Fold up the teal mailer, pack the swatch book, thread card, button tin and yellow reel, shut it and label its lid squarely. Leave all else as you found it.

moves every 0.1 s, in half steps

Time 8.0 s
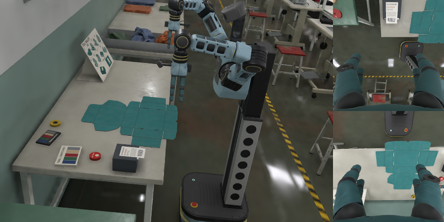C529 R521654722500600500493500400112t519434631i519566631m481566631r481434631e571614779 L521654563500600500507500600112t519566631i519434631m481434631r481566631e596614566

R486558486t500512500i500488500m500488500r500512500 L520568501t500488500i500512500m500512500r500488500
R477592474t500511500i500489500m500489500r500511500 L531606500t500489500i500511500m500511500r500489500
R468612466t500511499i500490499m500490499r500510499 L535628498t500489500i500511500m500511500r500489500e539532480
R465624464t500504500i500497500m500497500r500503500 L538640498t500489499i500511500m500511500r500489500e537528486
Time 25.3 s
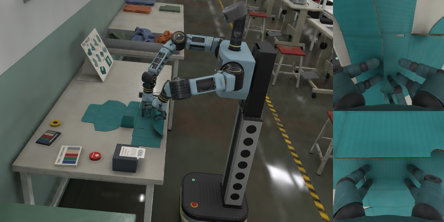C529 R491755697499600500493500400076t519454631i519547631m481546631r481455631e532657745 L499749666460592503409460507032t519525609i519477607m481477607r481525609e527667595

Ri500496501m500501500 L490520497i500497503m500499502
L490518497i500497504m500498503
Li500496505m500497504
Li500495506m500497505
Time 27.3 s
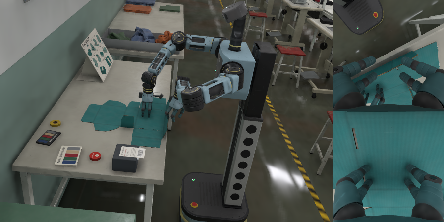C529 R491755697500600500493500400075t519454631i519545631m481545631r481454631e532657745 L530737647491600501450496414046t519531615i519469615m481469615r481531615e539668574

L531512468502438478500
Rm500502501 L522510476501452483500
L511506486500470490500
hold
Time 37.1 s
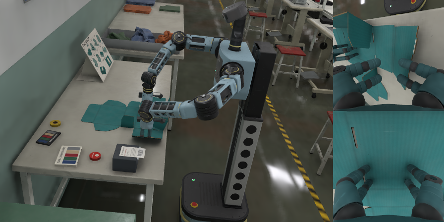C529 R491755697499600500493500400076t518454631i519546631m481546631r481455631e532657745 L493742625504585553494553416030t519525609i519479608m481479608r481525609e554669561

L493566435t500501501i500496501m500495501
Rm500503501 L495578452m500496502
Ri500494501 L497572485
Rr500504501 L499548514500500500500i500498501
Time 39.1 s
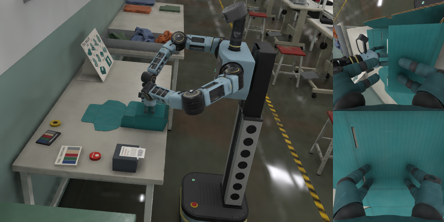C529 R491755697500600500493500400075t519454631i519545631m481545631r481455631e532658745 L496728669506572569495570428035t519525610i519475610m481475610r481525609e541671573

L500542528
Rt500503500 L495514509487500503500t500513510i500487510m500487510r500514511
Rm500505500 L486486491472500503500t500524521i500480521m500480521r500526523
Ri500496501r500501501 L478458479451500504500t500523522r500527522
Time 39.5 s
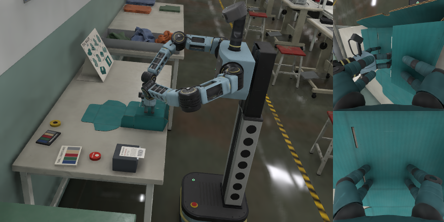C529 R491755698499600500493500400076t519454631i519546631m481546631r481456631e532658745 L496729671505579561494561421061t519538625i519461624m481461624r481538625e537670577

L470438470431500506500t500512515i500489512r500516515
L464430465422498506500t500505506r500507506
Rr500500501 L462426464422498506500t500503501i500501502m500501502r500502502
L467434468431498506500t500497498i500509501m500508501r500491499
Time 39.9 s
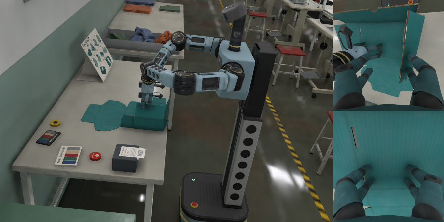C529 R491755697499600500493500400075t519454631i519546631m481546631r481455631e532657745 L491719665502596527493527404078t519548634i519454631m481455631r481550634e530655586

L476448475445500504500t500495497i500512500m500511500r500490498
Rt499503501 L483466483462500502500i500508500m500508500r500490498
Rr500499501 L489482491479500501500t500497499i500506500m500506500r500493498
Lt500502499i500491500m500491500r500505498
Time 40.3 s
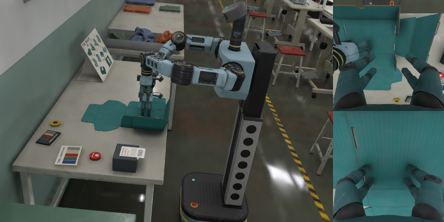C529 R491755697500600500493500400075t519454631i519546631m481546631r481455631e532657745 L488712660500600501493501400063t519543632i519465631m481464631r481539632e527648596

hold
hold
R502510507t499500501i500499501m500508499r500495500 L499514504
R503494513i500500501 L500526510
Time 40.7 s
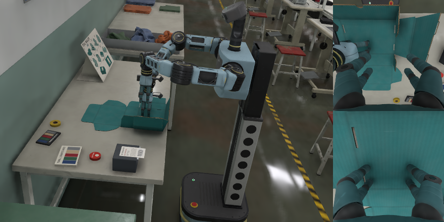C529 R491755698500600500493500400075t519455632i519546631m481550631r481454631e532657745 L488713661500600500493500400075t519546631i519455631m481455631r481545631e527648596

R504476524t499499500i500500501m500505499r500494500 L499544517
R503458534t500500499i500498500m500496500r500500499 L502556523
R505452551496500502500t501504499i500493500m500490501r500508500 L507570529500500503500
R502458564493500502500t501511500i500483499m500479501r500520500 L511582534
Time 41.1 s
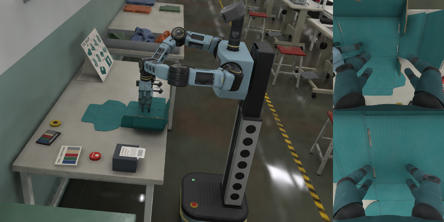C529 R491749704500600499493499400070t518457631i519543632m481547631r481455631e533652751 L487723665500600500493500400075t519546631i519455631m481455631r481546631e526652599

R487476570483500502500t500504494i500495491m500492495r500507493 L508590540501500506500
R469492570472500500500t500512483i500489481m500485482r500513482 L506596543501500508500
R451506566460500501500t500510482i500493482m500490482r500508482 L504596542501500511500
R444512565453500503500t500510486i500492486m500491485r500508486 L505596535e494544542
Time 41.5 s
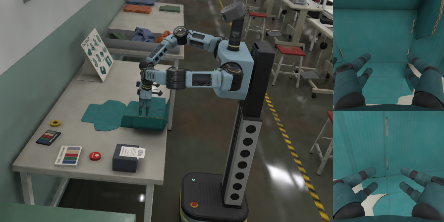C529 R485748716499598481493481402043t519471615i519530616m481530617r481470616e538654765 L488740672496600500493500400075t519546631i519455631m481454631r481546631e524659606

R441516563451500504500t500507491i500493491m500494490r500506490 L505590525502500507500e496540540
R442516561452502505500t500500499i500499499m500500499r500501499 L504584514e500540528
R453520555463502504500t500506497i500490495m500489495r500511495 L503570505
R465522549476500504500t500503499i500498498m500498498r500502498 L503556500
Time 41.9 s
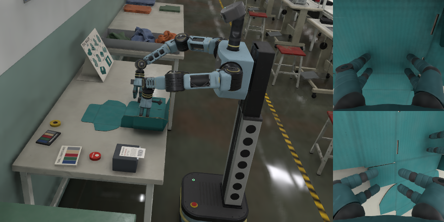C529 R475751726498590456493456410031t519476610i519523610m481523611r481477611e542667772 L488754675494600500493500400075t519546631i519455631m481454631r481546631e523666612

R477522538487500503500t500502498 L501540498
R486520530t500500499i500501500m500501499r500499499 L503528497
R490516518 L501530496499500502500i500499500
Rr500501500 Lt500499501
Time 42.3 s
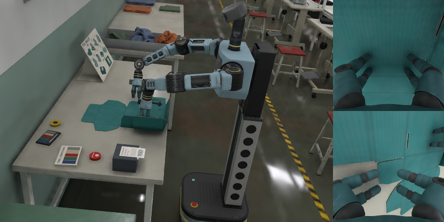C529 R472754731497588453494452412030t519477609i519523609m481523609r481477609e542672770 L488755675494600501493500400075t519547630i519455630m481454631r481546631e523668613

Li500498501
hold
Lt500498502i500498502
hold
Li500498502
R497500497
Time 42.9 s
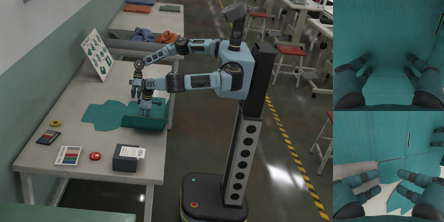C529 R472754731497588453494453412029t519477609i519523609m481523609r481478609e542673770 L488755675495600500493500400075t519546631i519455631m481454631r481546631e523668614

R495502496
Li500497502
hold
hold
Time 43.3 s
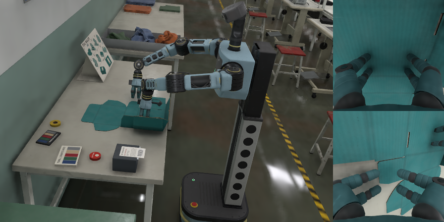C529 R472754731497588453494453412029t519477609i519523609m481523609r481478609e541673769 L488755675495600500493500400075t519546631i519455631m481454631r481546631e523668614

L503530497
hold
R498506499 Li500497501
R497518500 Lt499498501
R497526500
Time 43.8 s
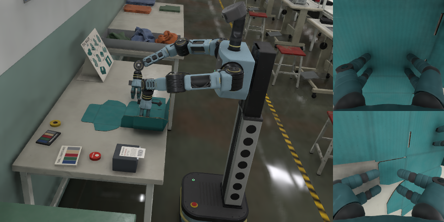C529 R472756731497588453494453412029t519477609i519523609m481523609r481478609e541674769 L488755675495600501493500400075t519546631i519455631m481454631r481546631e523668614

R497528500 Li500496501
R497522495
R498514480
R497504475
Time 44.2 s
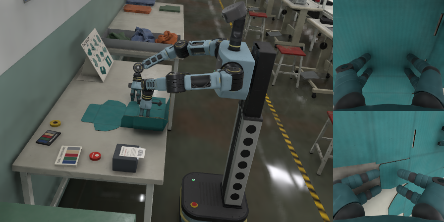C529 R471759729497588453494453412029t519478608i519523609m481523609r481478609e540676766 L488755675495600501493500400075t518546631i519455631m481454631r481546631e523668613

R498502480t500500501
R497500487500498500500
R498496490 Li500495501
R499488489 Li500494500
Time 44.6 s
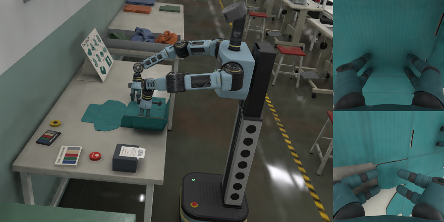C529 R471758728497588453494453412031t519476610i519523609m481523609r481476609e540676766 L488755675495600501493500400075t518547631i519456632m481454631r481546631e523668613

R499482489t500502500
R499474486t500502499i500498499m500498499r500503499 Lt500497500
R497466482t500504498i500495498m500495498r500506497
R496458476 Li500493500
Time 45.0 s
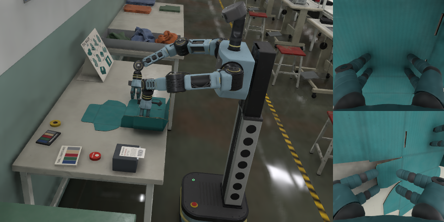C529 R471754728497589454494453412030t519475610i519521608m481522608r481475610e540673768 L488755675495600500493500400075t519547631i519455631m481454631r481546631e523668613

R495454468 Lt500496501i500493501
R496454458t500503499r500505498
R495458449
R495464439t500502500r500504500 Li500493501
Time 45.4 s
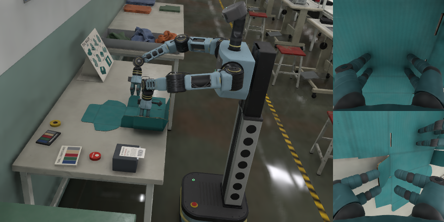C529 R471744722497589454494454412024t519478607i519518607m481518607r481479607e540668769 L488755675495600501493500400075t519546631i519455631m481454631r481546631e523668613

R493472432t500502500r500504500
R494484428i500501500m500501500r500502500 Li500493501
R494496425t500500501i500502501m500501501r500499501
R494508425t500498501m500502501
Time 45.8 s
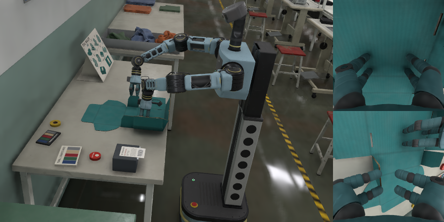C529 R470740710497589454494454412022t519481607i519519608m481519608r481482607e537665764 L488755675495600501493500400075t519545631i519454631m481454631r481546631e523668613

R494522428i500502501m500502501
R495534437t500497502i500502501r500497502
R496546445
R495552455t500498502i500499501m500499501r500498502 Lt500499501i500495500
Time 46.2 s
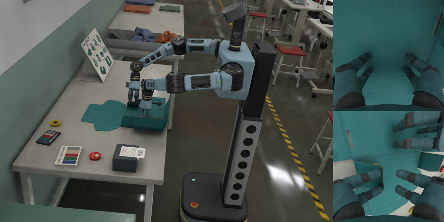C529 R470746699498588453494453412026t519479609i519521609m481521608r481480608e535668757 L488755675495600501493500400075t519544631i519453631m481454631r481546631e523668613

R495550462t500498501i500502501m500502501r500497502
R497546472r500497501 Lt499499501
R498542477i500502500 Lt499499501
R499534486
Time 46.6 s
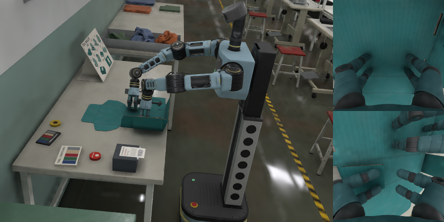C529 R469753694497588453495453412029t519478609i519522609m481522609r481477609e534674750 L488755675495600500493500400075t519545631i519454631m481454631r481546631e523668614

R498520490 Lt499500501i500495500
hold
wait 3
Li500495501
R499502502
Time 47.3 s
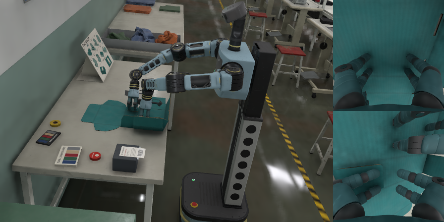C529 R469755693497588453494453412029t519477609i519522609m481522609r481477609e534676748 L488755675495600500493500400075t518546631i519454631m481454631r481546631e523668614

Rr500501500 Lt500500501
Rt500500499
Li500494501
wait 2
R503470505t500492506i500508506m500509506r500490506
R508436512t500491507i500509506r500488507
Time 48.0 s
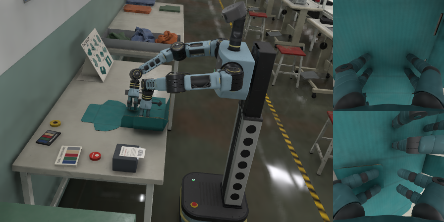C529 R469752694497588453494453412036t518474612i519525612m481526612r481474612e534675749 L488755675495600500493500400075t519546631i519455631m481454631r481546631e523668614

R519402524503500500500t500493505r500487507
R533394535506498499500t500497502r500496502
R564416552511496499500
R591450569518494500500r500502499
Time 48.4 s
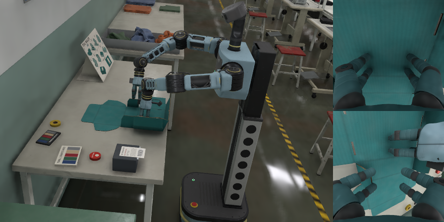C529 R477736701496590457496457410046t519469615i519531615m481531615r481468616e536661762 L488755675495600500493500400075t519546631i519455631m481454631r481546631e523668614

R613480579526490500500e550422584
R624494585528490500500e556428577
R629500585531488497500e563454577
R631504576531488497500e564480573
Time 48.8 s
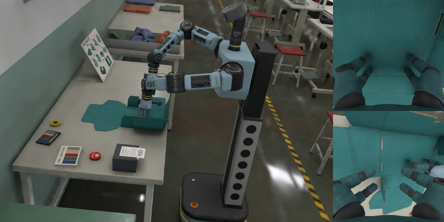C529 R498734716497596473501473404046t519469615i519531615m481531615r481469615e546648778 L488755675495600500493500400075t519546631i519455631m481454631r481546631e523668614

R636510549531488497500e556500561 Li500493501
R640514518531490497500e540510543
R643518493528490497500e519518521
R639518479528490497500e501524506
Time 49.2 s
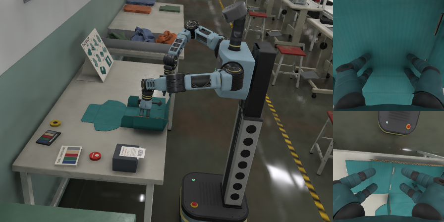C529 R523737719498599490507490401046t519469615i519531615m481531615r481469615e554649786 L488755675495600501493500400075t519546631i519455632m481454631r481546631e523668614

R620518476523492498500e489524494
R593514481518494497500e485528490 Li500492500
R554510487e491526495
hold
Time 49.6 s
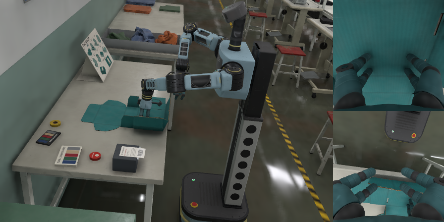C529 R538739717499600499511500401046t519469615i519531615m481531615r481469615e553654786 L488755675495600501493500400075t519546631i519455632m481454631r481546631e523668614

hold
hold
hold
R498536499 Li500492499
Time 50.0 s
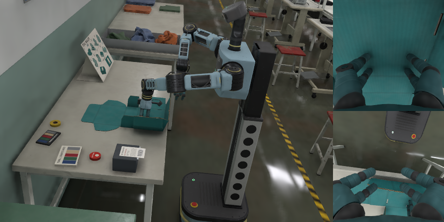C529 R539739716500600500511500401046t519469615i519531615m481531615r481469615e553655786 L488755675495600501493500400075t519546631i519455632m481454631r481546631e523668614

R500568497e491552492 Le501512506
R500584497e494570492
R496576499500496500500e501568498
R476550519500476500500
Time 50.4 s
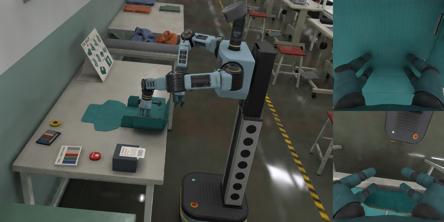C529 R539751716500600500511500401046t519469615i519531615m481531615r481469615e551664784 L488755675495600500493499400075t519546631i519454631m481454631r481546631e523668614

R453526539500452500500
R439508546500424500500
R437502539500402503500
R440498523500388503500e491478492 Li500492501
